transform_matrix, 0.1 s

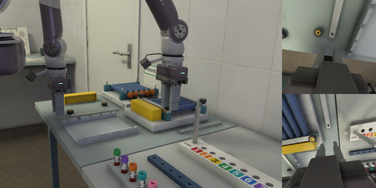R 528 -265 104, 0 0 -100, 1 -100 0, 30. L 261 36 37, 0 0 -100, -1 -100 0, 31. Base. Camera 43 -875 339, 51 82 -25, 85 -52 3
right matrix: 1.000 0.008 0.000 0.528 0.008 -1.000 0.002 -0.265 0.000 -0.002 -1.000 0.104; gripper: 0.030
left matrix: 1.000 -0.013 -0.003 0.261 -0.013 -1.000 -0.001 0.036 -0.003 0.001 -1.000 0.037; gripper: 0.031
base: 0.000 0.000 0.000

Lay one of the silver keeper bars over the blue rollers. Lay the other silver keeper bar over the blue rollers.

right matrix: 1.000 0.008 -0.001 0.527 0.008 -1.000 0.003 -0.265 -0.001 -0.003 -1.000 0.104
left matrix: 1.000 -0.014 -0.004 0.260 -0.014 -1.000 -0.001 0.036 -0.004 0.001 -1.000 0.037
base: 0.003 0.000 0.000
